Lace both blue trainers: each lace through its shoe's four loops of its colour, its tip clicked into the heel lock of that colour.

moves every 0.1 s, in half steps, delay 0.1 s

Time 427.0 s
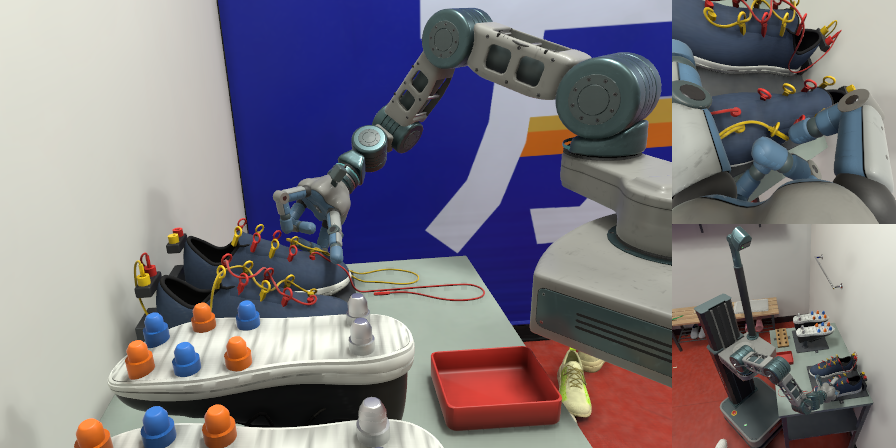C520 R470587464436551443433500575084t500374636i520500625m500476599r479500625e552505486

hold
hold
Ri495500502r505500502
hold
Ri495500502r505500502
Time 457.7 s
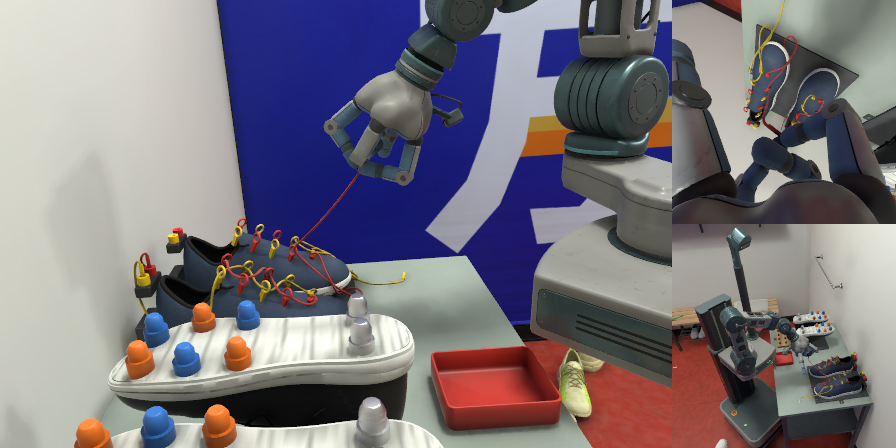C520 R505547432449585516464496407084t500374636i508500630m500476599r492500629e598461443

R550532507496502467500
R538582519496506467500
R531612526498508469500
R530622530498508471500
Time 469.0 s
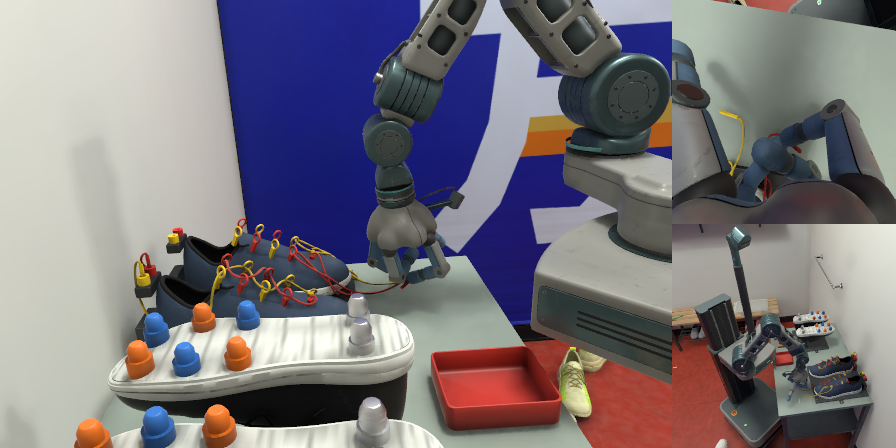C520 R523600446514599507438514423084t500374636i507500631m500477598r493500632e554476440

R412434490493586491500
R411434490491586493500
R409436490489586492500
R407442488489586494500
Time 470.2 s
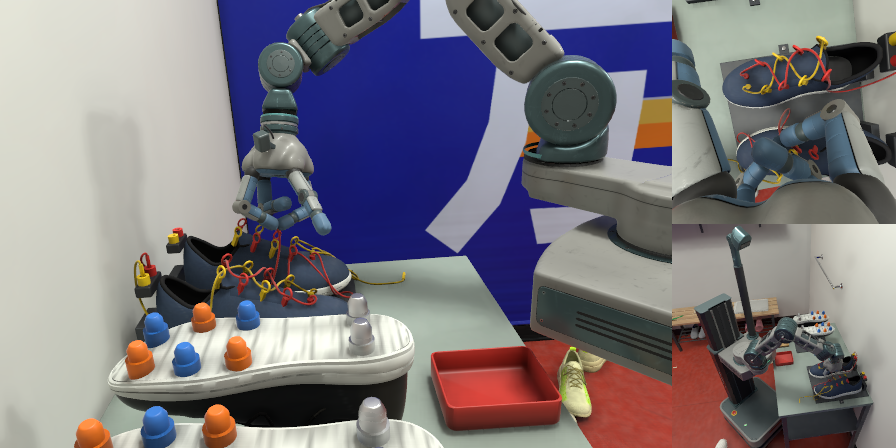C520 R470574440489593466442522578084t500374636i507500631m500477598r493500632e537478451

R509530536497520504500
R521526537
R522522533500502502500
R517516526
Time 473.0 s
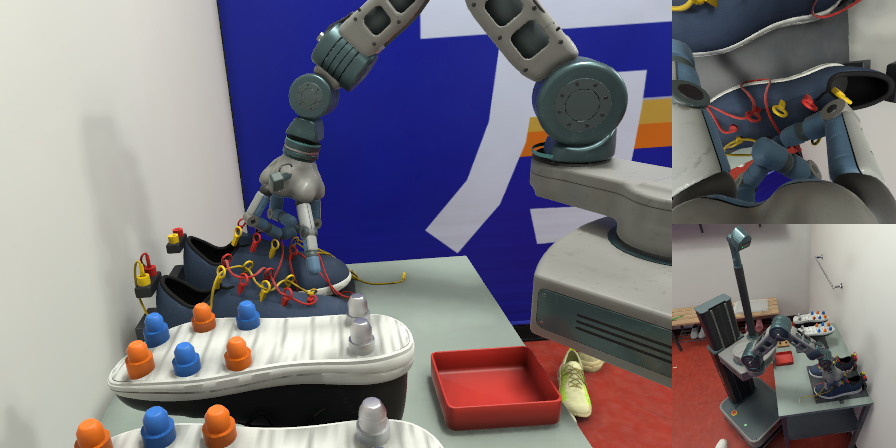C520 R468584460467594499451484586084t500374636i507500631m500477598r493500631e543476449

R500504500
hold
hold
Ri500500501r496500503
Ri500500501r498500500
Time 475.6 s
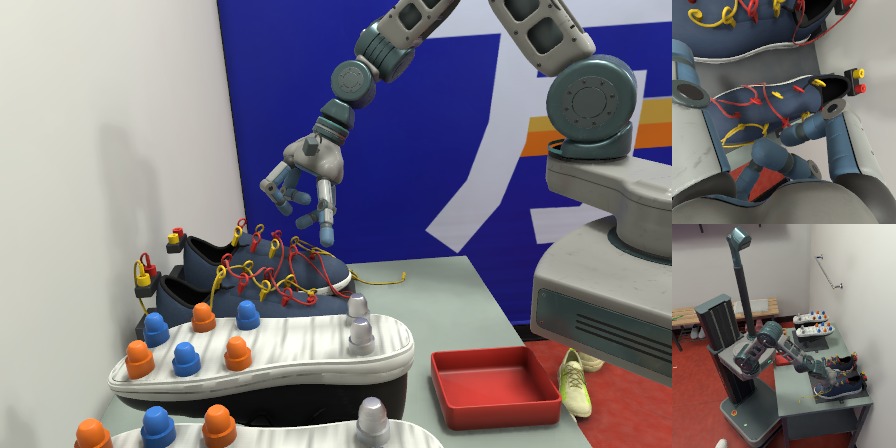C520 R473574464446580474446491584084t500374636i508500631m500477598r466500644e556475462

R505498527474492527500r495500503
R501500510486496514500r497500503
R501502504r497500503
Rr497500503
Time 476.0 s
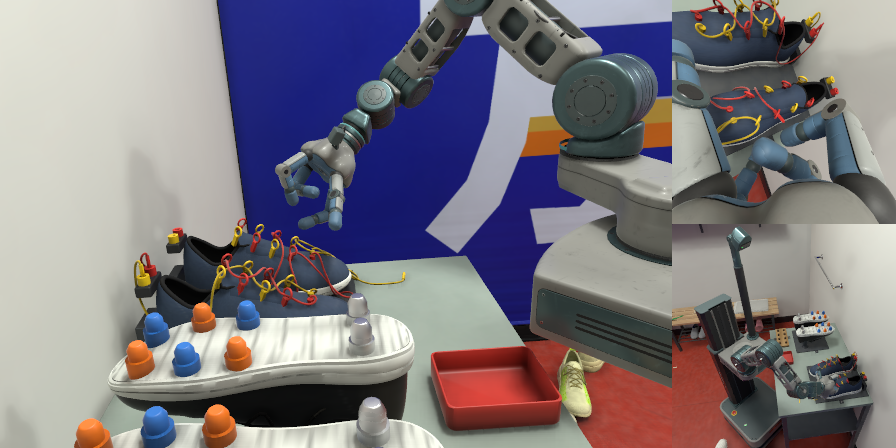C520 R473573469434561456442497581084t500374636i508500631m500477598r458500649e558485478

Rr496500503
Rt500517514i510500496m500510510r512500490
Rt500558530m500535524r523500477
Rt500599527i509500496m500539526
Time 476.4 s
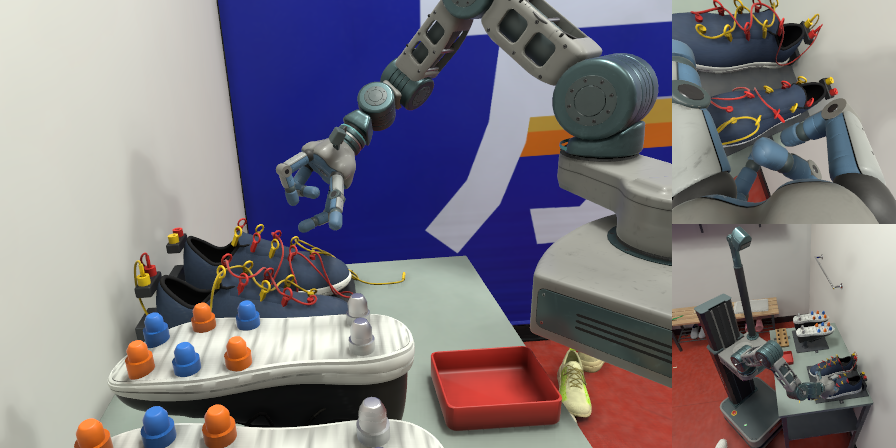C520 R474573469434560455442497581082t500377639i509500630m500478600r456500650e558486478

Rt500602507i505500497m500530515
Rt500565494i504500498m500514504
Rt500528492m500506500r503500495
Rt500511496i502500499m500506501r502500495
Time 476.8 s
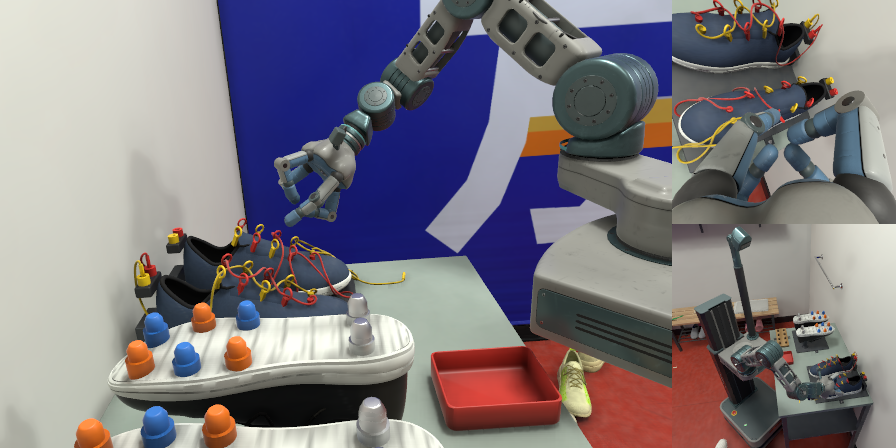C520 R474573469434560455442497581008t500488662i519500625m500515623r477500629e558486478

Rt500507497
hold
Rt500492501m500495502
Rt500492501m500495502
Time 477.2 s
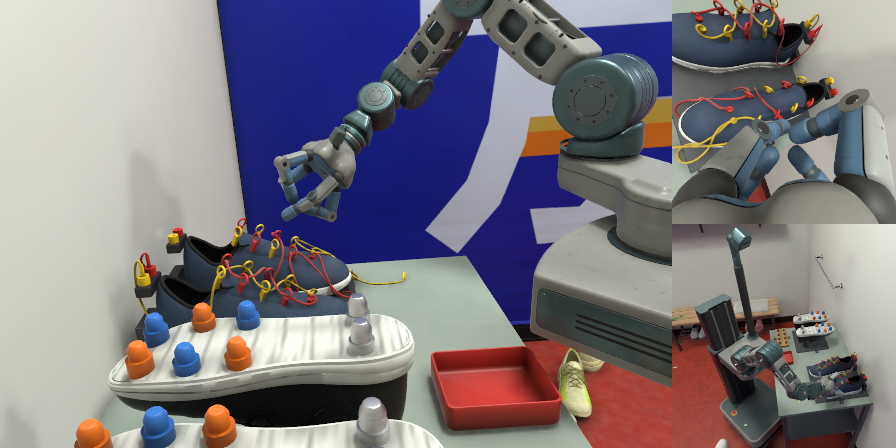C520 R474573469434560455442497581002t500499658i520500624m500520624r479500624e558486478

Rt500491500m500495502
Rt500474508m500495502
Rt500473508m500495501
Rt500473507m500495501
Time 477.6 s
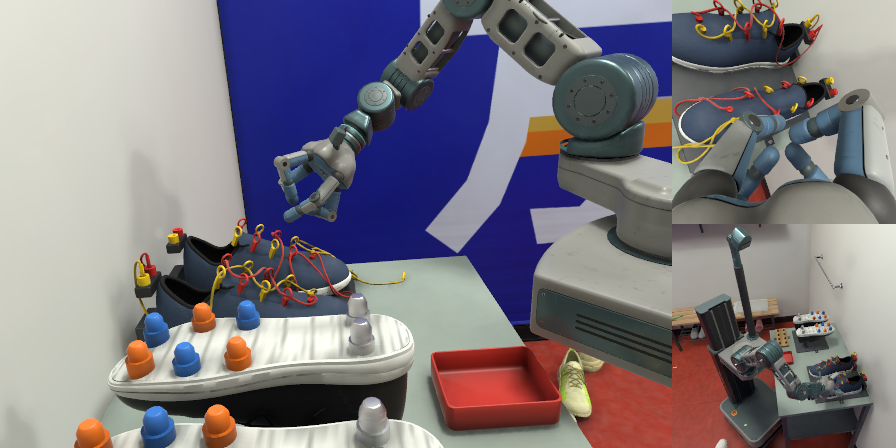C520 R474573469434560455442497581011t500485661i520500624m500514627r479500624e558486478

Rt500472503m500494500
Rt500472501m500494499
Rt500472498m500494498
Rt500474496m500493497
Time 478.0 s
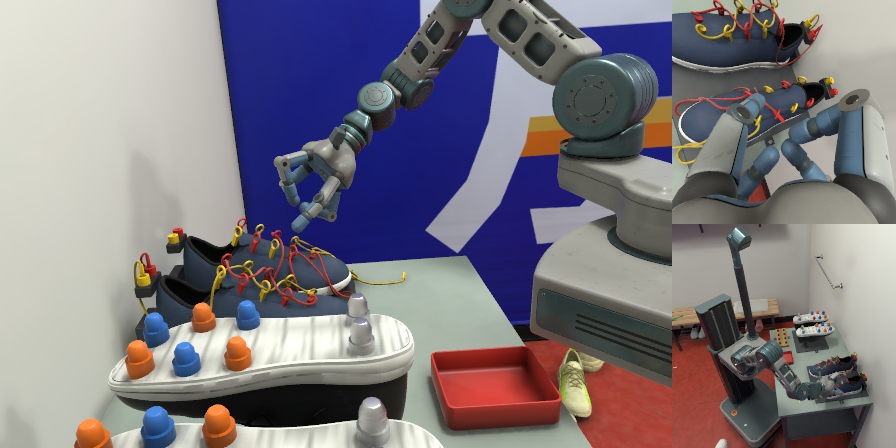C520 R474573469434560455442497581042t500447668i520500624m500508627r479500624e558486478

Rt500476494m500493496
Rt500479493m500493496
Rt500482493m500493495
Rt500488494m500494500
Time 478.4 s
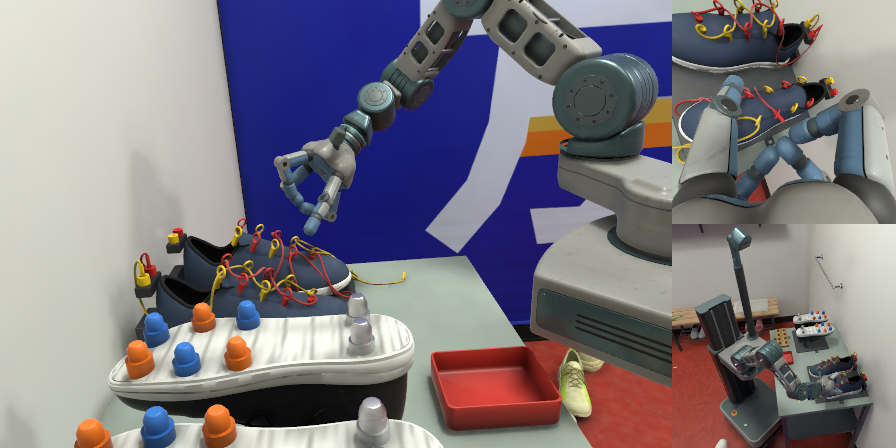C520 R474573469434560455442497581066t500415662i520500624m500500623r479500624e558486478

Rt500485492m500494495
Rt500482490m500494494
Rt500480487m500494492
Rt500484488m500494493
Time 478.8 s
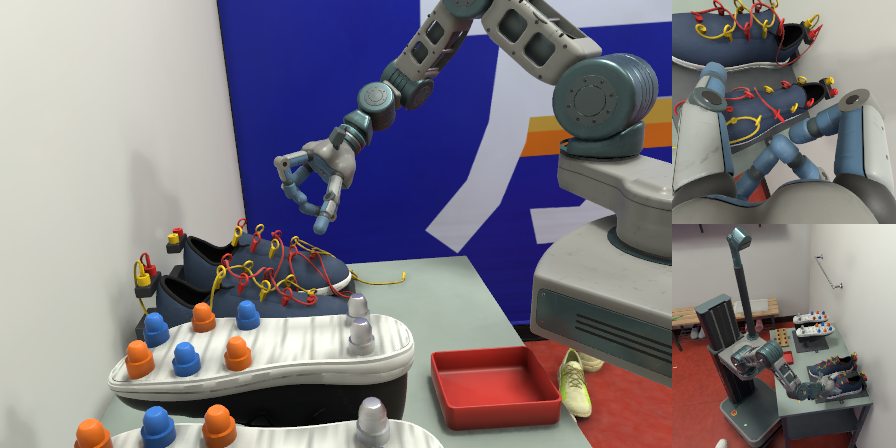C520 R474573469434560455442497581078t500395653i520500624m500493619r479500624e558486478

Rt500488490m500494494
Rt500490491m500494494
Rm500495494
Rm500495493
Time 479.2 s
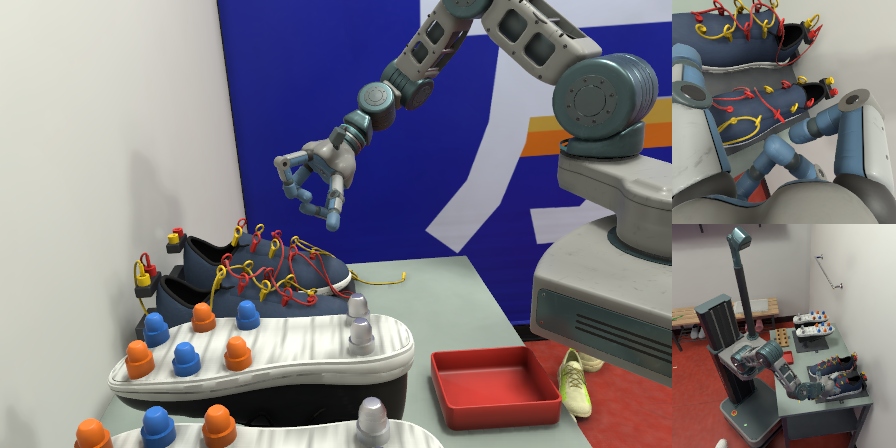C520 R474573469434560455442497581090t500377639i520500624m500486611r479500624e558486478

Rm500495493
Rm500495493
Rm500495493
hold
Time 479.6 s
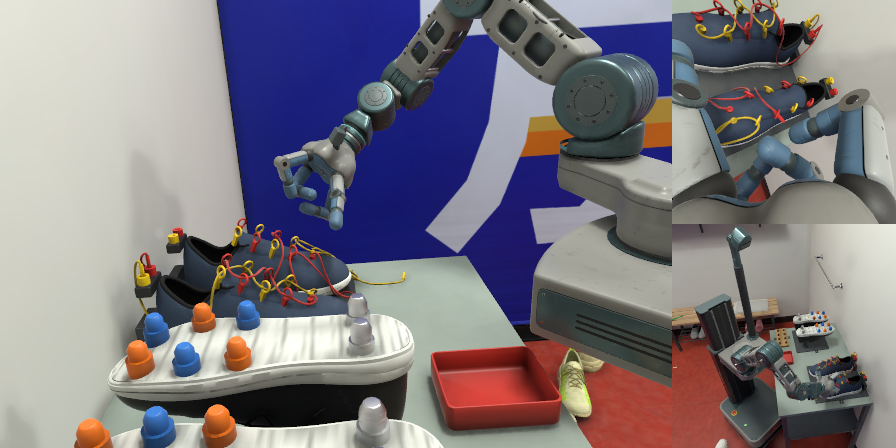C520 R474573469434560455442497581087t500374636i520500624m500480603r479500624e558486478

hold
R496502497
R492508497498500502500
R489514494
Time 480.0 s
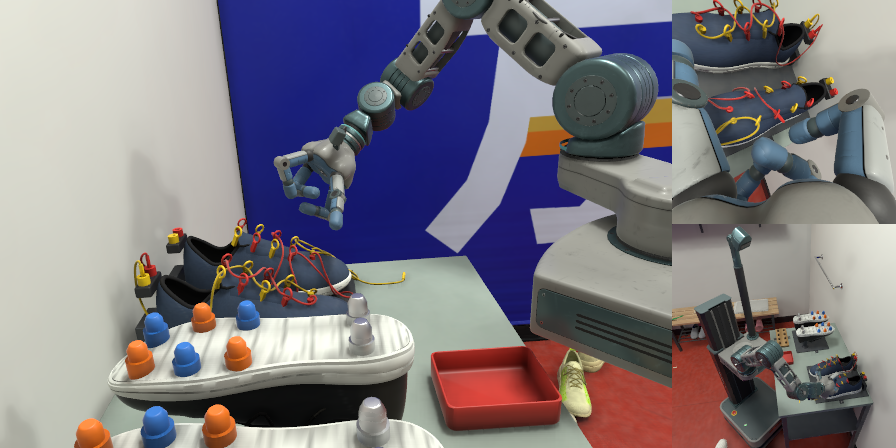C520 R473573469434560455442497581084t500374636i520500624m500476598r479500624e558486478

R485520494497500504500
R481524491497500504500
R479526491497500504500
R479526489497498504500
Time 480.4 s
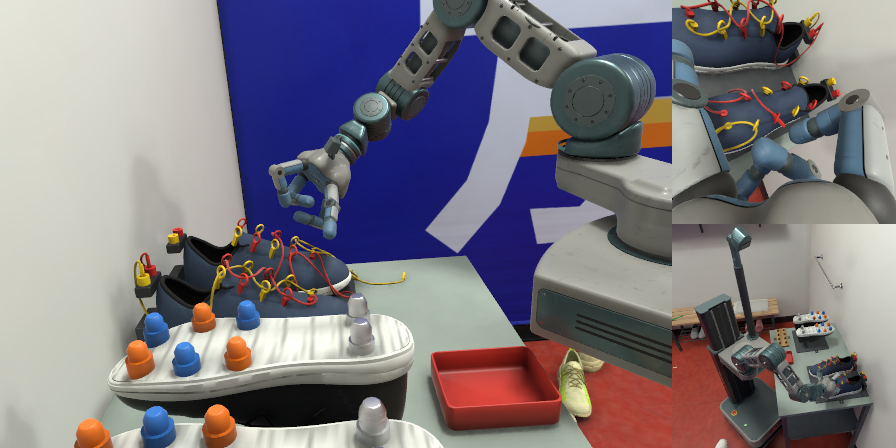C520 R470577468433558454442497581084t500374636i520500624m500476598r479500624e554490479

R479524489497500506500
R481520491497500504500
R485516492
R487512492
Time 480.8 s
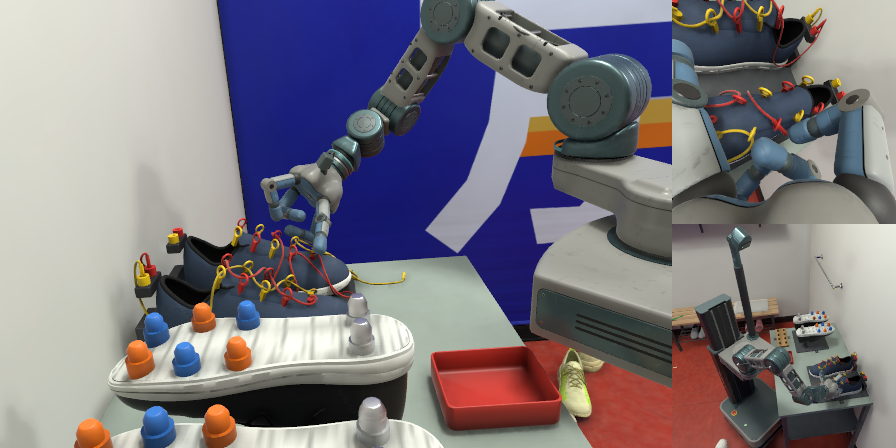C520 R466582465432555452441497581084t500374636i520500624m500476598r479500624e550495481

R489510492
R493506495
R495502495
hold
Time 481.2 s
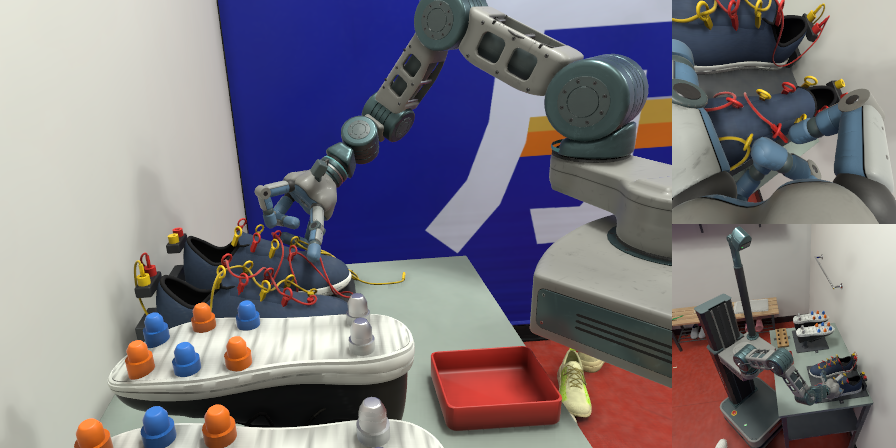C520 R463584464432555452441498581084t500374636i520500624m500476598r479500624e547497480

hold
R500500500
hold
Ri495500502r505500502
hold
Ri495500502r505500502
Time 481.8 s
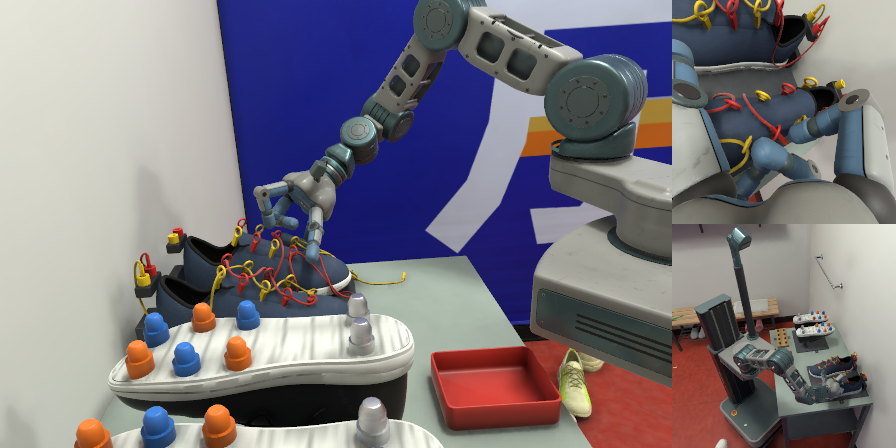C520 R463584463432555452441497581084t500374636i520500625m500476598r480500624e547497480

Ri495500502r505500502
Ri495500502r505500502
Ri495500501r505500501
Ri494500500r506500501
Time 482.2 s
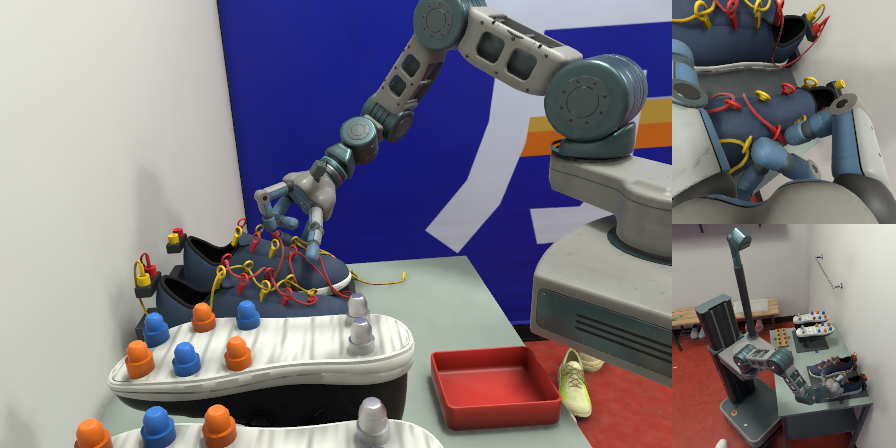C520 R463584463432555452441497581084t500374636i513500628m500476598r486500627e547497480

Ri494500499r506500499
Ri493500498r506500498
Ri493500497r507500497
Ri493500495r507500496
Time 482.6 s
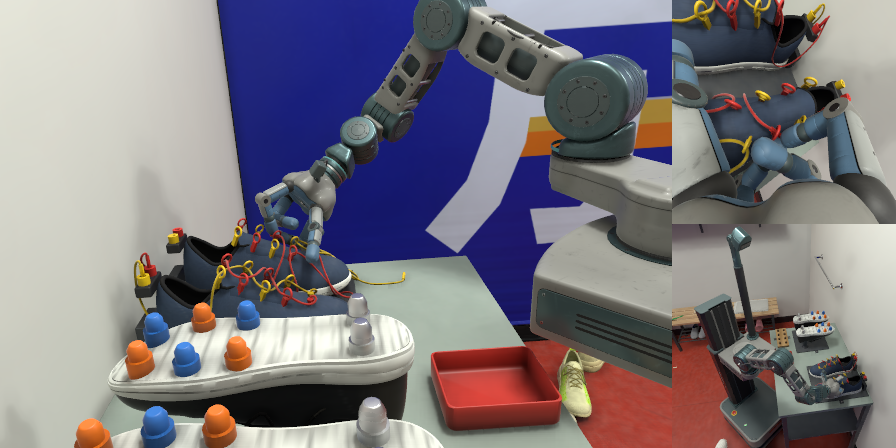C520 R463584463432555452441497581084t500374636i508500628m500476598r492500628e547497480

Rr507500495
hold
hold
R497500504
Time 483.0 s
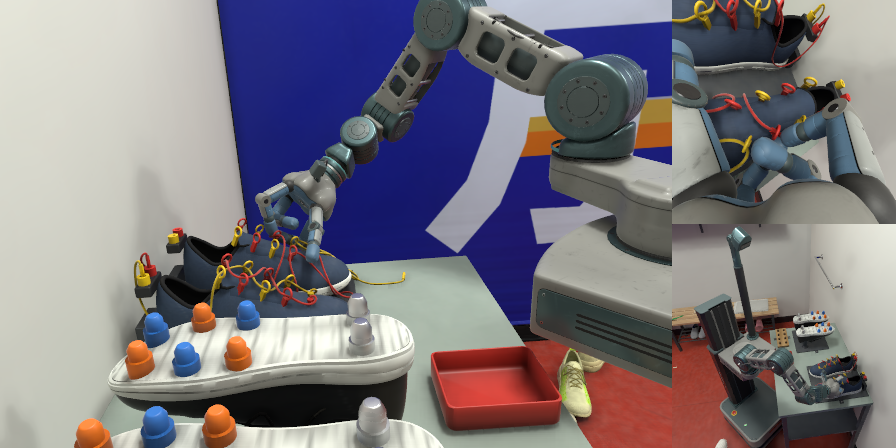C520 R463584463432555452441497581084t500374636i508500630m500476598r492500629e547497480

R497498508
R494496513
R494490517
R497482522
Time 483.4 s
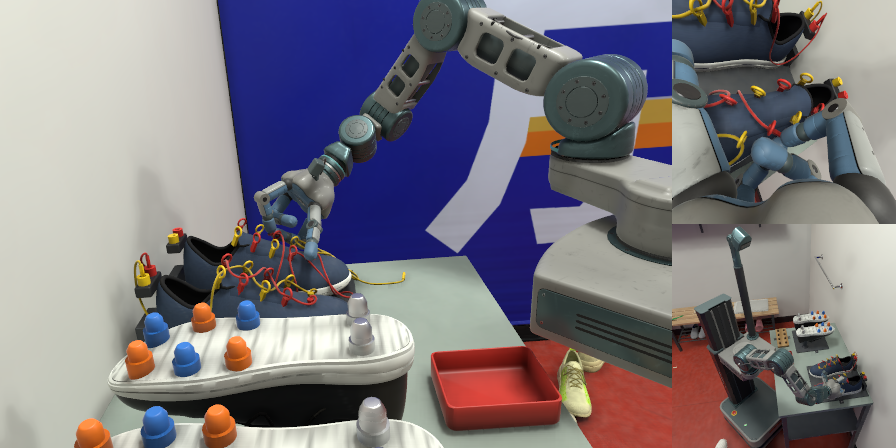C520 R462584465432555452441497581084t500374636i508500630m500476598r492500629e547498480

R504472529504502499500
R522454531511504493500
R542438532517506490500
R559426530524510485500
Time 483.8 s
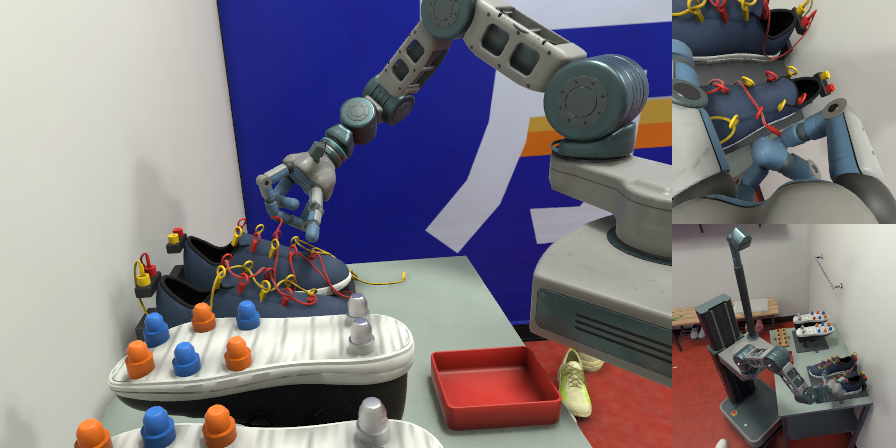C520 R465576472433560456443495582084t500374636i508500630m500476598r492500629e551493480

R568418533529512482500
R572414532531514478500
R574416532531514478500
R574416532529516478500
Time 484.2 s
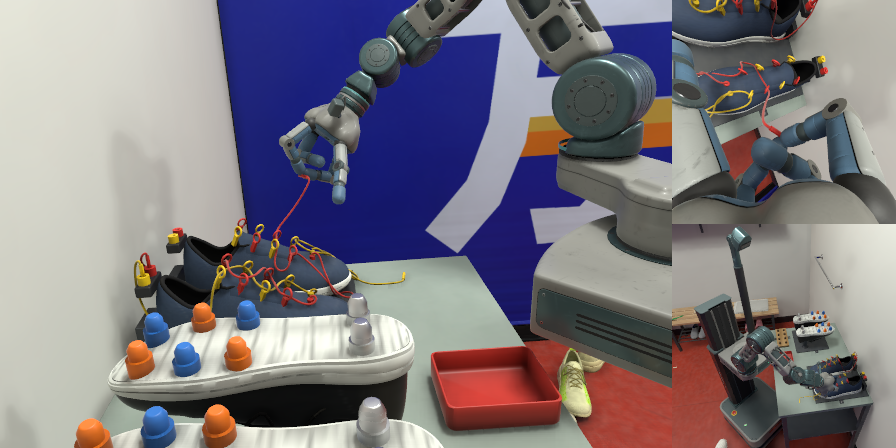C520 R479559479438575477449484585084t500374636i508500630m500476598r492500629e566473468

R572414532529516476500
R572414532529516476500e571470433
R572416532527518475500
R574414534527520475500
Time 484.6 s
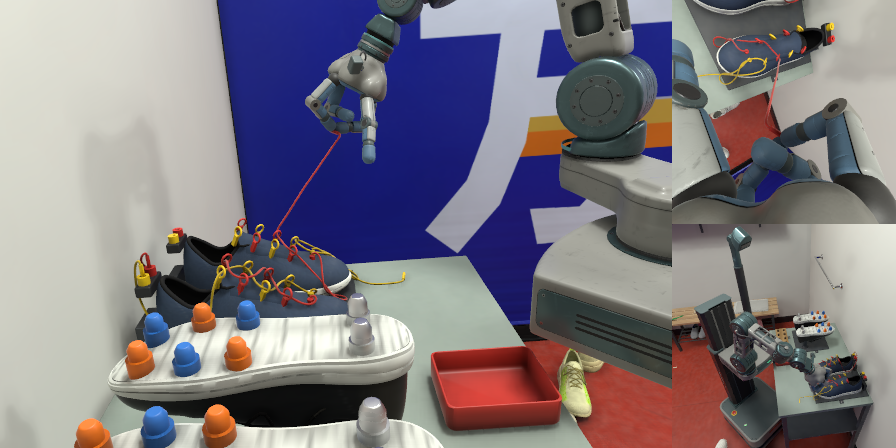C520 R495541487449586501456473585084t500374636i508500630m500476598r492500629e583463452

R570416531527520475500
R565428527525520477500
R560448520519520476500
R546498500509518479500
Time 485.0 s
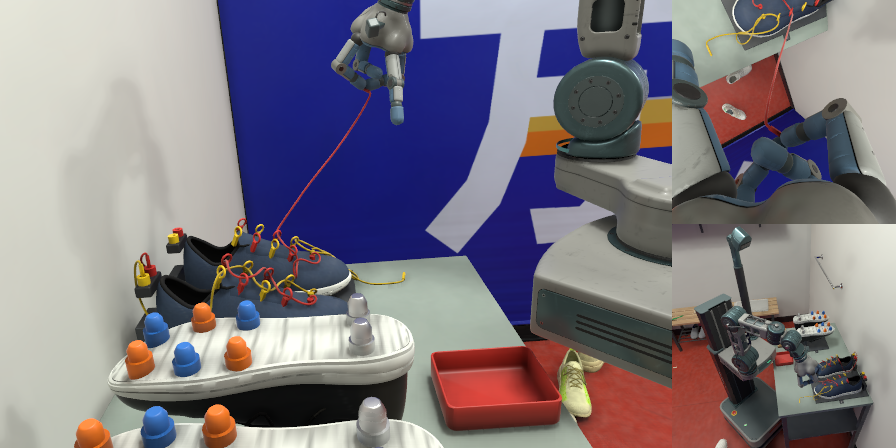C520 R511525494465591524463463585084t500374636i508500630m500476598r492500629e594461441

R531548480498514482500
R521586466490512483500
R514606457484510486500
R510616455481508487500
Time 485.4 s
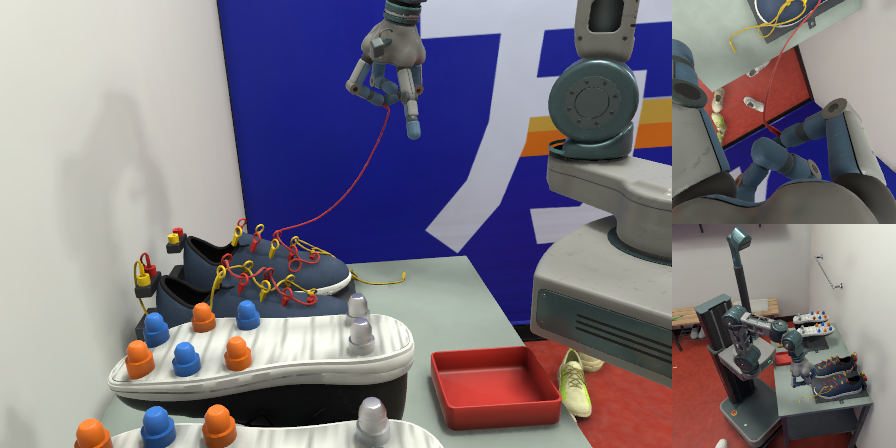C520 R518537490479595524468470590084t500374636i508500630m500476598r492500629e593461439

R512618453481508487500
R514614451481508487500
R517610448481508489500
R524602441481508489500
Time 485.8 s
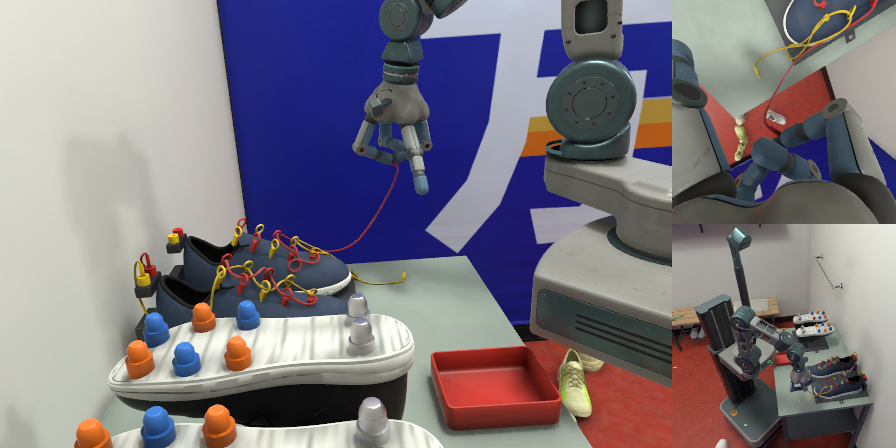C520 R521562479490599512471485595084t500374636i508500630m500476598r492500629e585461442

R533594432481506489500
R538588424481506491500e467510522
R542586423481506491500e468516528
R544582429481506491500e466524528
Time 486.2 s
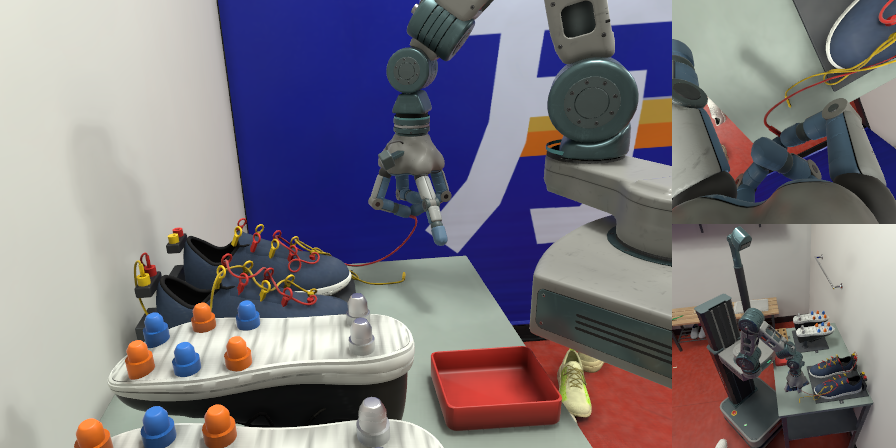C520 R528583464498600499476500597084t500374636i508500630m500476598r492500629e575463446

R534578440483506492500e462532525
R521572462488504496500e458536525
R510564485492502499500e456536525
R500556500496500499500
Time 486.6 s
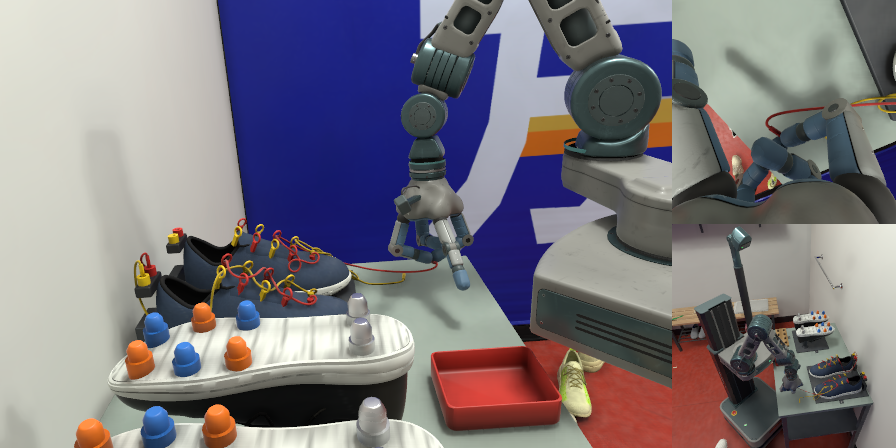C520 R535599453503599489480511597084t500374636i508500630m500476598r492500629e566469451

R495550507
R495536509
R497522506
R500510502
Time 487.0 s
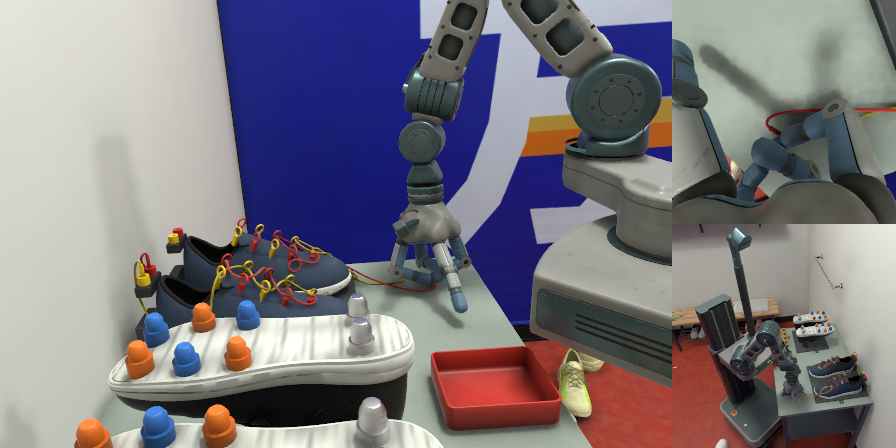C520 R534609454503599488480512597084t500374636i508500630m500476598r492500629e557476455

hold
R500500502
hold
R500500500
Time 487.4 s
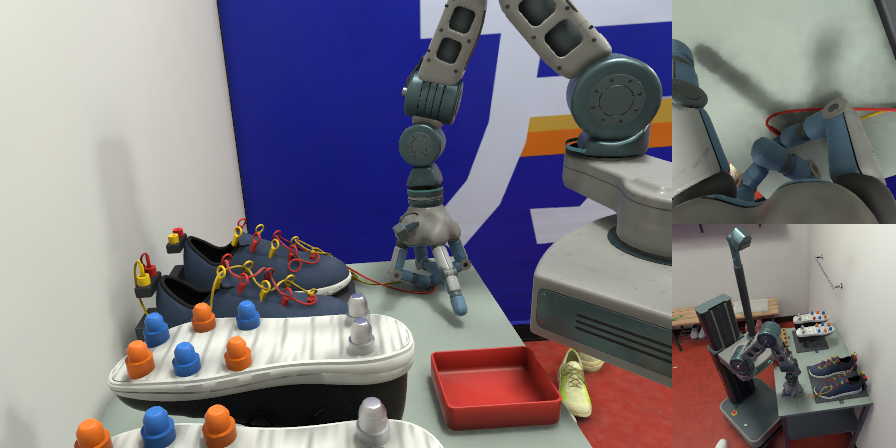C520 R534609454503599488480512597084t500374636i508500630m500476598r492500629e556477456

Rr505500501
Rr490500508
Rr490500508
Rr489500507
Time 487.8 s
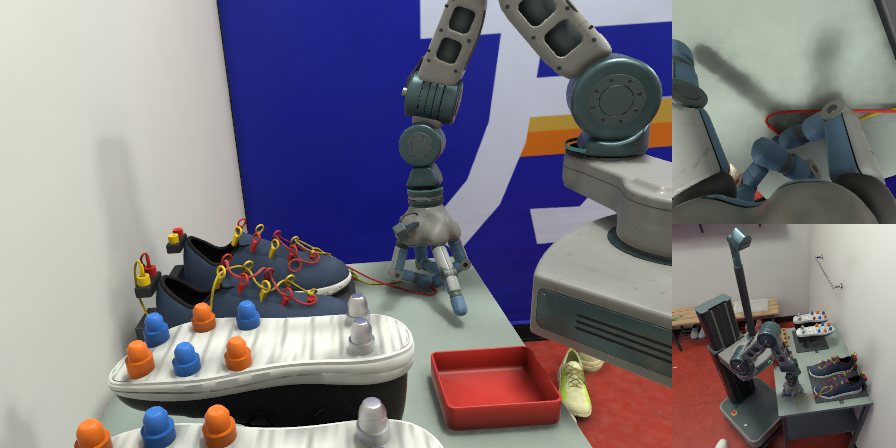C520 R534609454503599488480512597084t500374636i504500626m500476598r489500634e556477456

Rr489500507
Rr489500507
Rr489500507
Rr489500506
Rr489500506
Rr489500506
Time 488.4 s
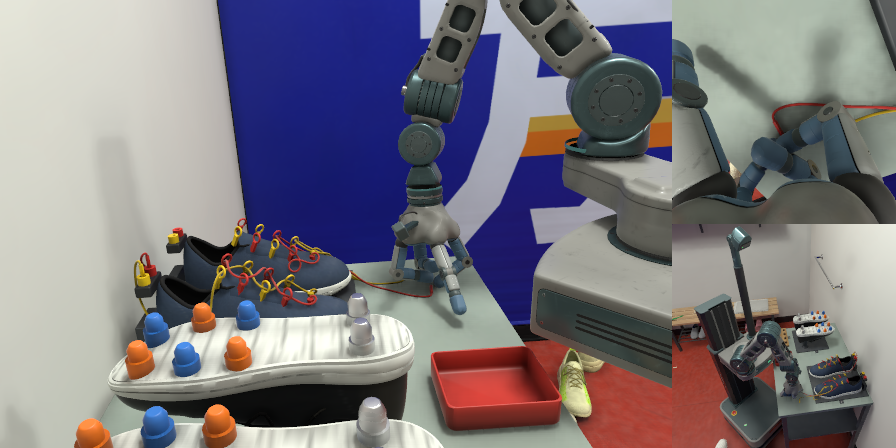C520 R534609454503599488480512597084t500374636i501500624m500476598r482500636e557477456

Rr489500506
Rr489500506
Rr489500506
R502502500r489500506
R502494500r489500506
R504482499r488500506
R503466494500504500500r488500505
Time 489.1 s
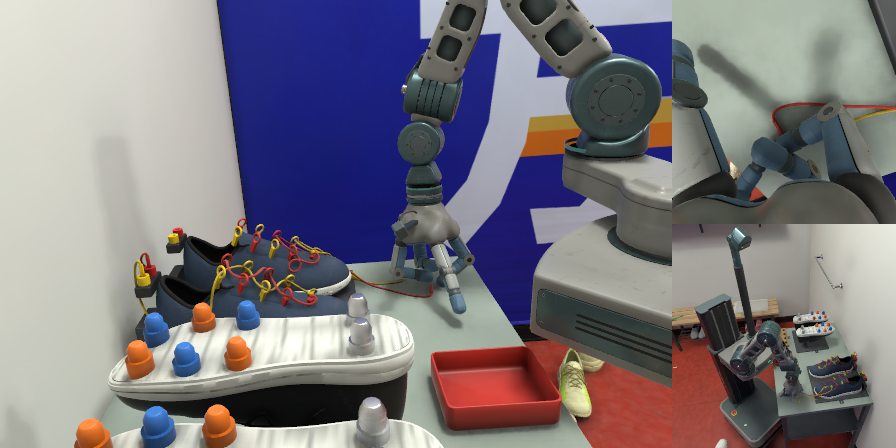C520 R534608454503599488480512597084t500374636i501500624m500476598r475500639e557476455

R501458490r488500504
R501464490500504500500r492500504
R501478494500504500500
R501490496r497500503
